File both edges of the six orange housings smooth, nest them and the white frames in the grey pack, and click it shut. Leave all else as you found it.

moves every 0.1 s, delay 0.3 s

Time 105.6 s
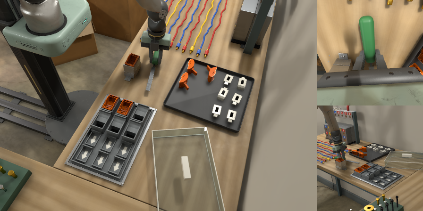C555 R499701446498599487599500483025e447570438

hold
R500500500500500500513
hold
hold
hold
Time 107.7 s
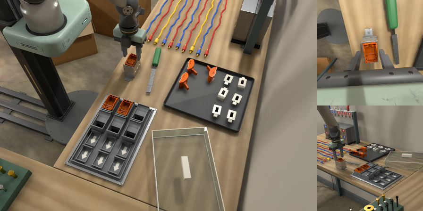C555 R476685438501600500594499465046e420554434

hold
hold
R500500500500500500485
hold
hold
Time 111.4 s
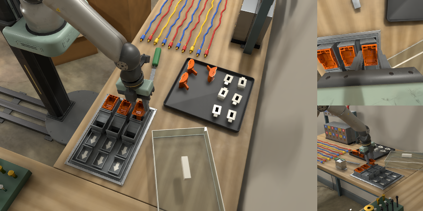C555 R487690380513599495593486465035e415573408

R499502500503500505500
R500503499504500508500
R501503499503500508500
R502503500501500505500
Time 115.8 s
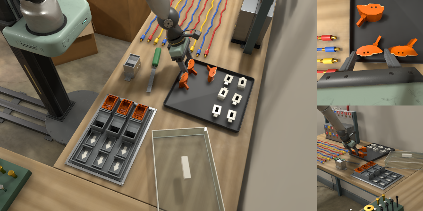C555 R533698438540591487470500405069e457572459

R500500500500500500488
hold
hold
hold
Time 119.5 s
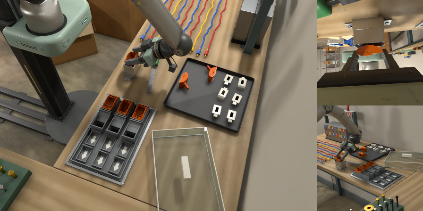C555 R474683437421554529465500406061e460586436

R500503500503500508500
R500503500502500505500
R500502500
R500501500501501501500
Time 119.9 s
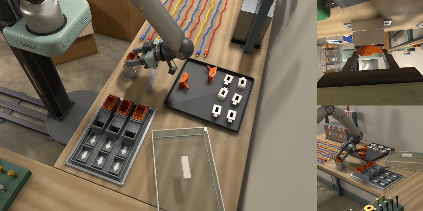C555 R474684437417547530465500406061e462591436

hold
R499500500500500500500
hold
R499500500500500500511
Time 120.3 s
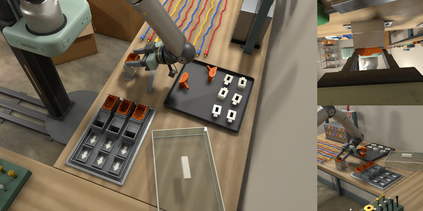C555 R475684437415543531465500406061e464594435

hold
hold
hold
R501499500
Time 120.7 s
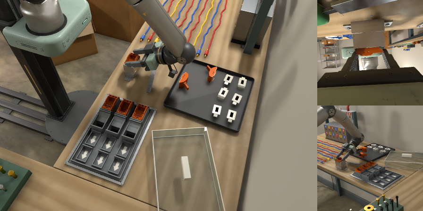C555 R475684437415543531465500406072e464594435

R501491500
R501483500500498499500
R503482501501491495500e493482506
R507486503503482490473e493479511
R512496504503472485500
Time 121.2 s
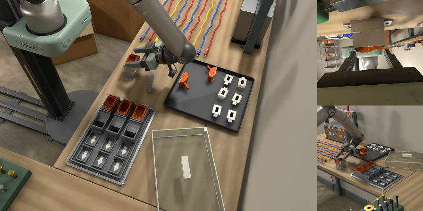C555 R475683437415543532465500406072e463593435

R516506505504465483500
R519511505504461485500
R519512505502459487500
R520513506501458490500
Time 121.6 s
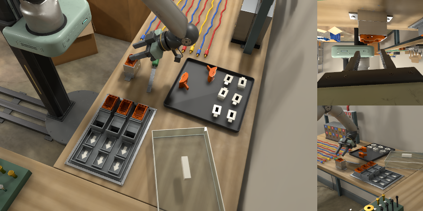C555 R478677438417554511491507401045e461584441

R521514506499458493500
R521515505497458496500
R521515506495459498500e505498523
R519515506494464499500
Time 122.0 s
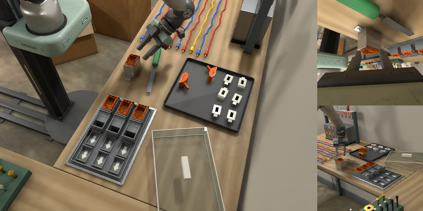C555 R486683440437570467553507415045e460578452

R516513505494471500500
R511509504495479501500
R507505503497487500500
R504503502499494500500
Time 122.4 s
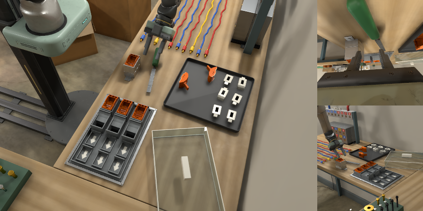C555 R495690443471568433592501461045e462577463

hold
hold
hold
R500507499500499500500
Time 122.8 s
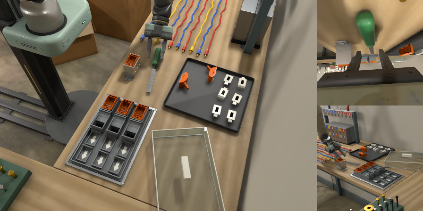C555 R499692445486565425598500482045e464578467

R501514499499498499500
R501517500
R500515501
R500509500
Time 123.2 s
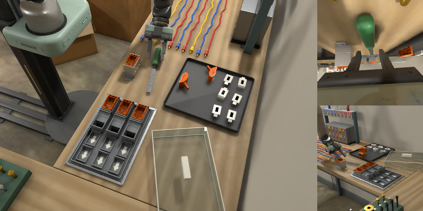C555 R499696444488564424599500484045e465580468

hold
R500500500
hold
R500500500500500500493
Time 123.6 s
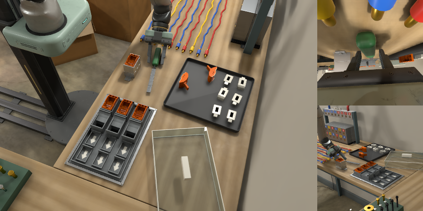C555 R499700444488564424599499484045e467583468

hold
R500500500500500500493
hold
R500500500500500500493
hold
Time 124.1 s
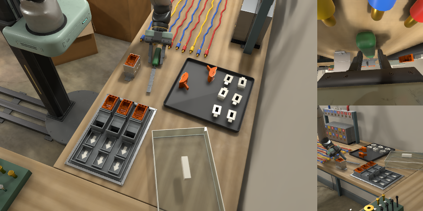C555 R499700444488564424599499484038e467583468

R500500500500500500493
hold
R500498500
R500490500500500500504
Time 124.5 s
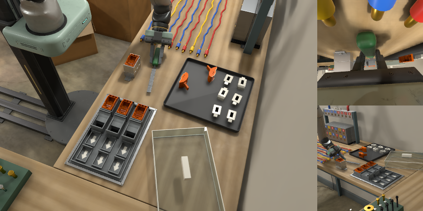C555 R499700444488564424599499484026e467583468

R499481500500501500500
R498472498500507500500
R498467496500515499500
R496471493500527498500e493494486
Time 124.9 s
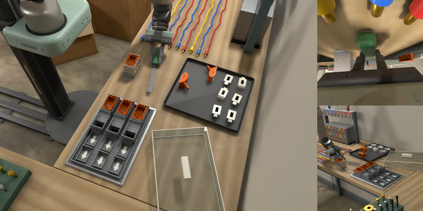C555 R499698444488564424599499484025e466582468

R493478490500537497500
R491484488501542496500
R490486488501543496500
R488490485502543496500
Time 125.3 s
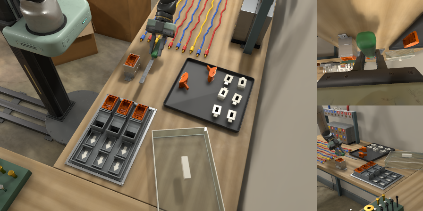C555 R498685443472565429592497461025e462576465

R487493484502543496500
R485497484503543496500
R485501485503542495500e487502463
R486504486503536496500
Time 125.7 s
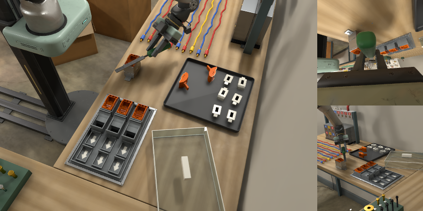C555 R493679437439569461549494413025e462579455

R487505488503530496500
R491505492502522497500
R494503494501514498500
R497502498501506499500
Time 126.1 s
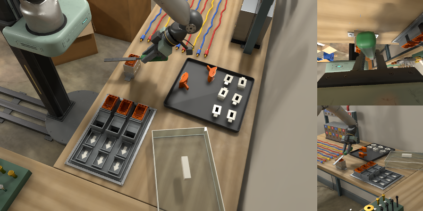C555 R487679430432574506488497401025e457580440

hold
hold
hold
R500505500499500499500
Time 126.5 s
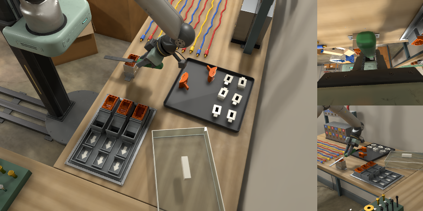C555 R484680427439575523465501406025e453579434

R502510500498500498500
R511506496498500497500
R522500492499500497500
R527498490
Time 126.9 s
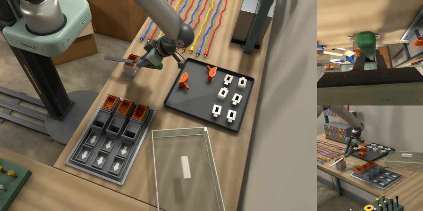C555 R484682427439576523465500406025e453579434

R524498492499500497500
R505500500499500496500
R486504507498500496500
R476504511
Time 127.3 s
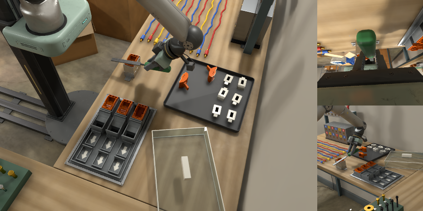C555 R493682424441577522465500406026e457584434

R479503510499500498500
R498500503500500498500
R518497496500500498500
R527496492499500498500
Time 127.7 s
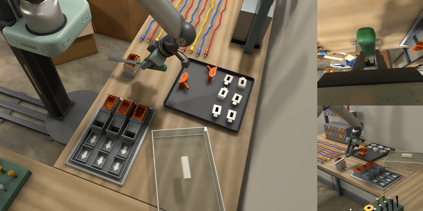C555 R487683428444580520465500406026e454579435

R523496493
R505499501499501497500
R485502508
R475503512499501497500
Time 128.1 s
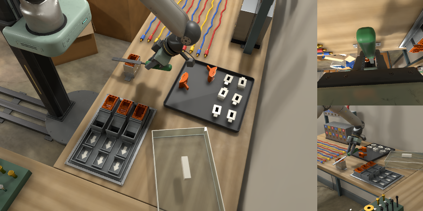C555 R494682426445581520466500406025e455580435

R478502510
R498499504499500498500
R518497497
R527497493500500499500
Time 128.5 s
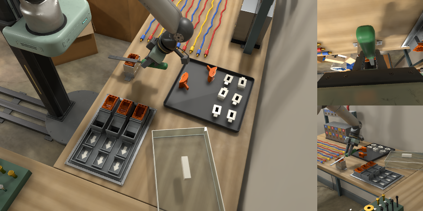C555 R487683430449584519465500406026e451574437

R524497494500500498500
R506499504499500497500
R487503514e490487503
R479505519499500498500
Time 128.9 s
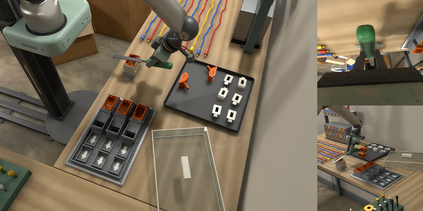C555 R495682428450585519465500406026e454577437

R481504517499500498500
R500500511499500498500
R521497504500500498500
R531498501500500498500
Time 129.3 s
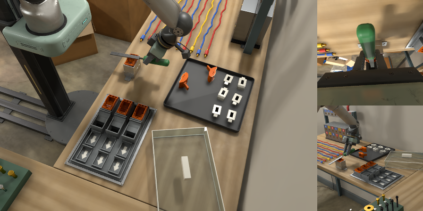C555 R490683434453586517465500406026e451574438

R527500502499500497500
R506503504498500497500
R484504507499500498500
R475504509499500497500
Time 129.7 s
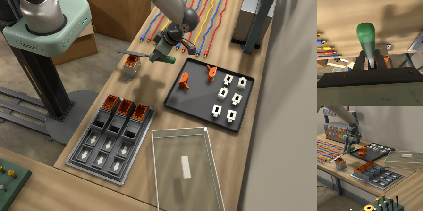C555 R499682436456588517465500406026e454576440

R478504508499500497500
R496501501
R516498492500500498500
R525496488499500498500
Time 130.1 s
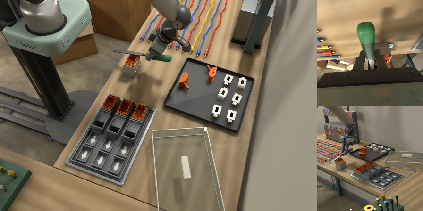C555 R492684439458590515465500406026e451572442

R522495489499500498500
R503498496499500498500
R483501504499500498500
R474502507499500497500
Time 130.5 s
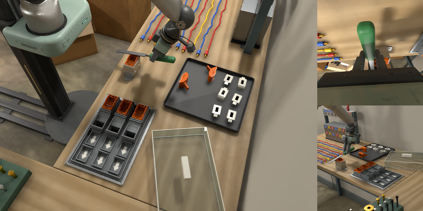C555 R499682436461591515465500406026e452574441

R477502506
R495500499499500499500
R516497491499500498500
R525497488
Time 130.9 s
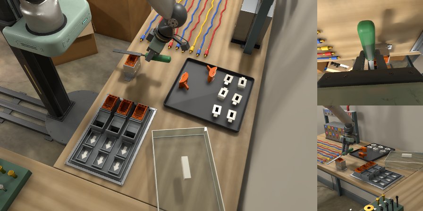C555 R492683437464592514465500406026e448569442

R524498488
R516504496502499504500
R508509504503499509500
R503508505502500507500
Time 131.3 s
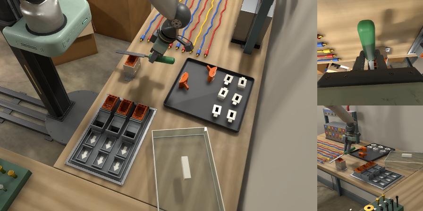C555 R499682433465593513465500406026e450571441

hold
hold
hold
hold
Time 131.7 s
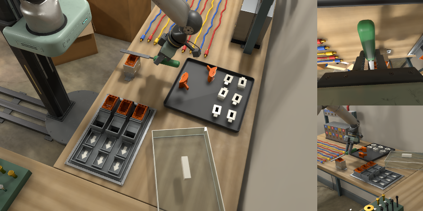C555 R501685435456589516465500406025e456578440

R506509500502500504500
R510516501503500508500
R498513505
R481503509500500500500e491488498
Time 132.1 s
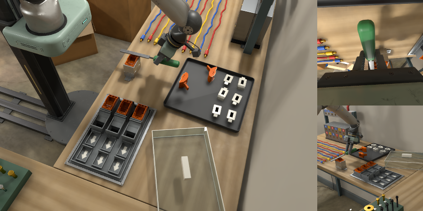C555 R501685435456588516465500406025e456578440

R473497510499500497500
R477497507
R497499501500500498500
R516502493500500498500
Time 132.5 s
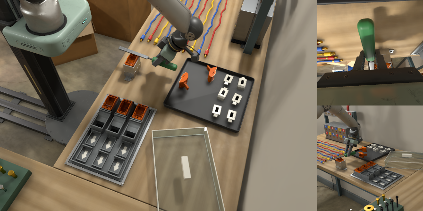C555 R496689438451586518465500406026e457580439

R525503489
R523503490499500498500
R504500497
R483497504499500498500
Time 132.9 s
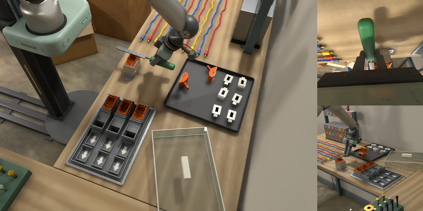C555 R499689436453586518465500406025e457580439

R473496507499500498500
R476496506499500498500
R495499499499500498500
R515501491499500498500
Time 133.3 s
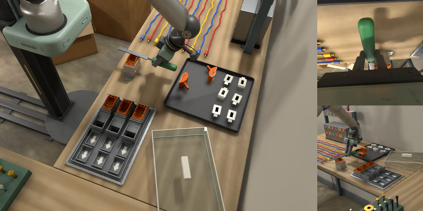C555 R498688436455588517465500406025e457580439

R525503486499499498500
R522503488499499498500
R503501496
R483498503499500498500
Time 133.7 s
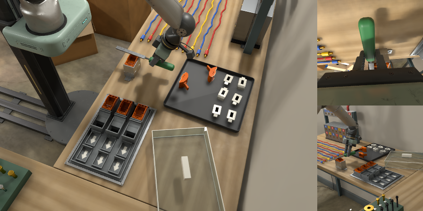C555 R498688435458589516465500406026e454577440

R473497504499500497500
R474498501500500497500
R493500493500500498500
R513503485499500498500
